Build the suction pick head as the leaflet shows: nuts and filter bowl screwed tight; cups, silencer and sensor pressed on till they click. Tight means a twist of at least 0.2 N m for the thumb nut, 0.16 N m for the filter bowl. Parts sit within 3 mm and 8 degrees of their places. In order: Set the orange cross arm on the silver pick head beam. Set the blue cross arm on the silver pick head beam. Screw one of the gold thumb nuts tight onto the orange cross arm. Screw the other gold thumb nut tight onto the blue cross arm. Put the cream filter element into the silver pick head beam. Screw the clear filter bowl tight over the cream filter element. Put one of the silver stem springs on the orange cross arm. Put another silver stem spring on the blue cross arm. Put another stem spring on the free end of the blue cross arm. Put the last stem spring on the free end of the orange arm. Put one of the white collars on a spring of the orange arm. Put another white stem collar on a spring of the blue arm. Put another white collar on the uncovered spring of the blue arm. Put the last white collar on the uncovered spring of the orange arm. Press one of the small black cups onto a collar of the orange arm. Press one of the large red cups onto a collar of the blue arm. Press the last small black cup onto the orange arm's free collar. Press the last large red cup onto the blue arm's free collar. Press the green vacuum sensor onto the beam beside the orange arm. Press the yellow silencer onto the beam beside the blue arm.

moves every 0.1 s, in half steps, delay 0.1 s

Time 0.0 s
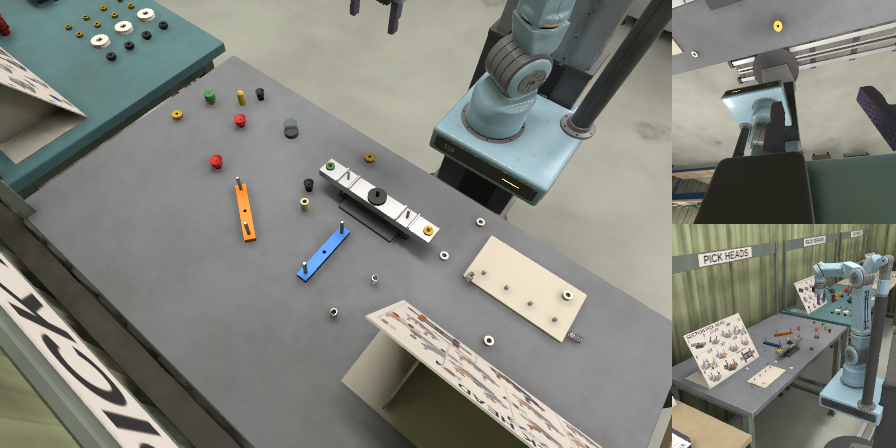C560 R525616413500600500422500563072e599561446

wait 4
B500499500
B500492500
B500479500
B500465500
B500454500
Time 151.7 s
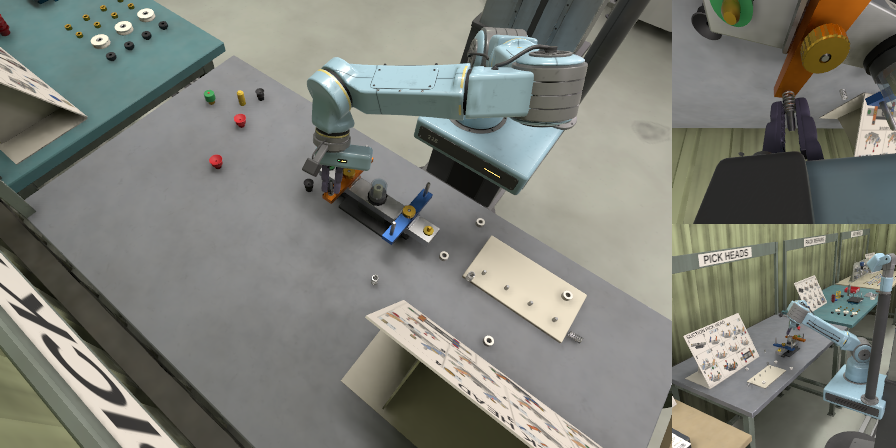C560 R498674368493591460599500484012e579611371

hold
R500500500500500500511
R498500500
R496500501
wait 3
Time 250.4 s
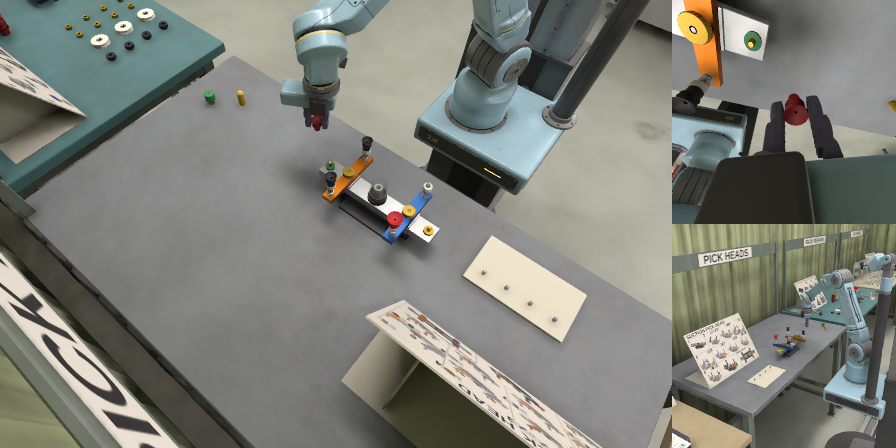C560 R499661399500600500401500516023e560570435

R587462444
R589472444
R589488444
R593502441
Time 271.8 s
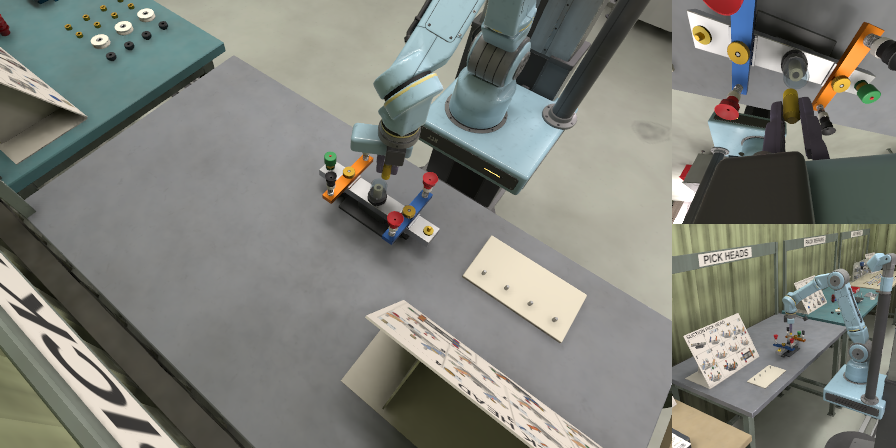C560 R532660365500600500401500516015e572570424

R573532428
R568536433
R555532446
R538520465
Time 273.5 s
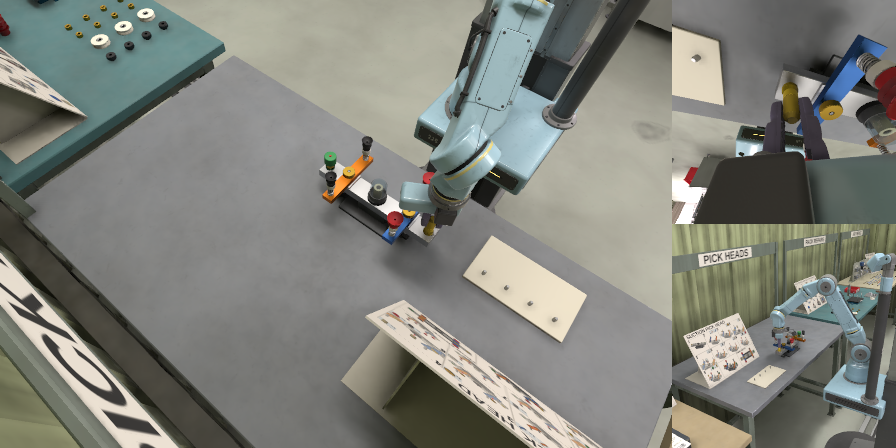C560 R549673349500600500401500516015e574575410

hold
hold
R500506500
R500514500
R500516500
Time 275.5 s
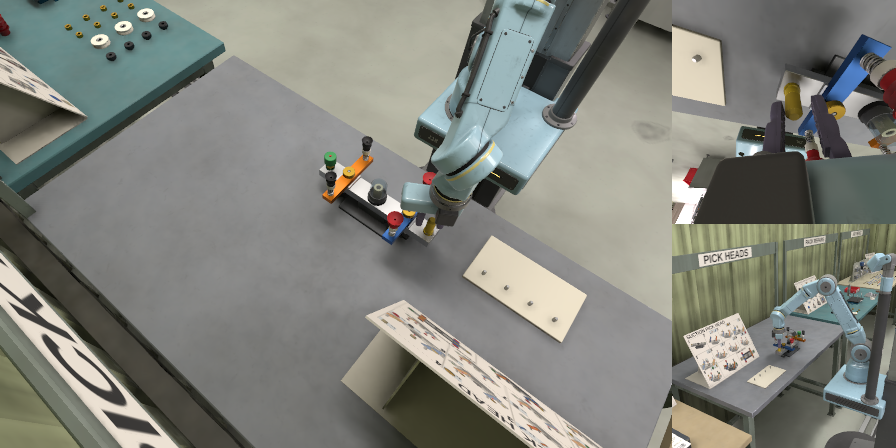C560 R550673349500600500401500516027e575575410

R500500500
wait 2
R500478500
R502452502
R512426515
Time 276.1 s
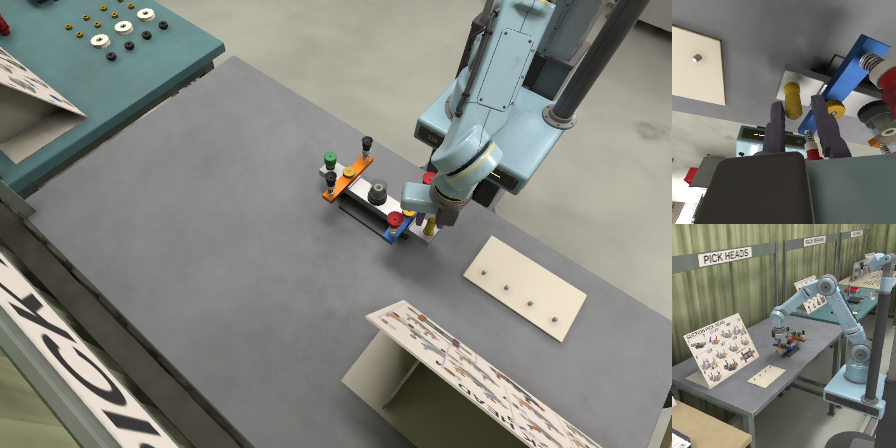C560 R550670349500600500401500516027e576574412

R524416527500500500532
R538414543
R546428555
R541448547
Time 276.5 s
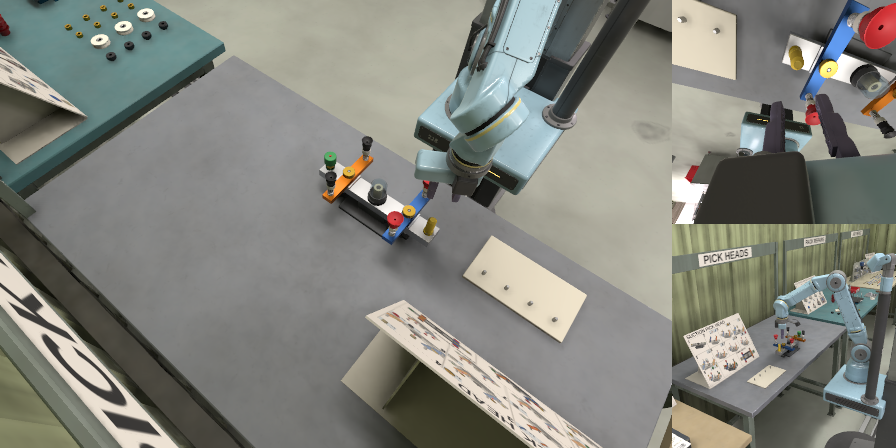C560 R556652356500600500401500516043e583566427

R528464533
R514482516
R505494505
hold
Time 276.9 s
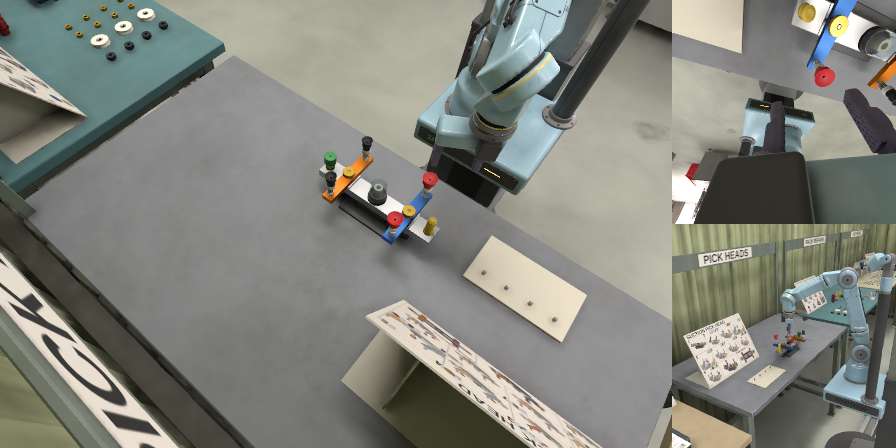C560 R561646362500600500401500516059e586564433

hold
hold
hold
hold
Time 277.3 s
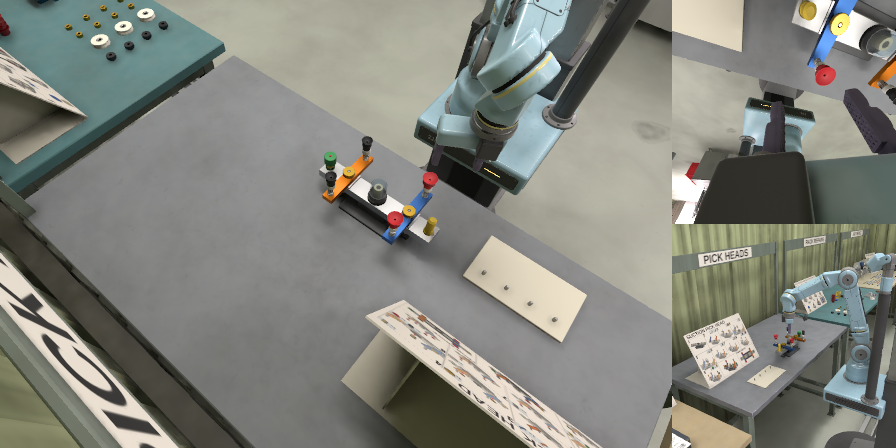C560 R561646362500600500401500516059e586564433

hold
hold
hold
hold
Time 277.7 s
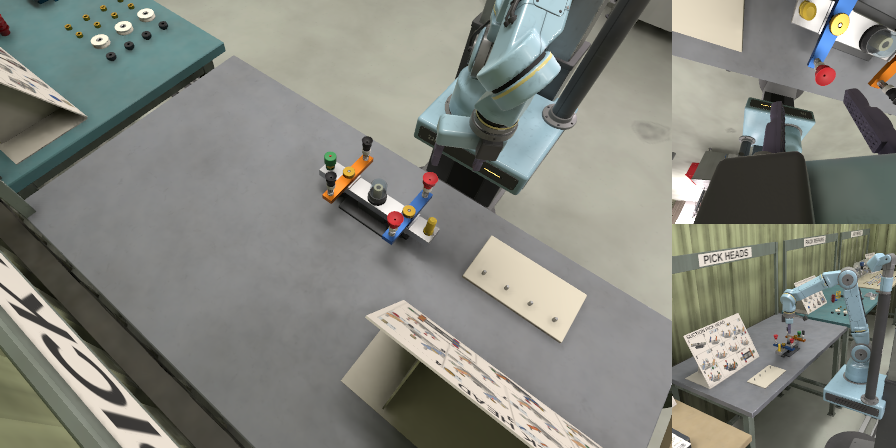C560 R561646362500600500401500516059e586564433

done
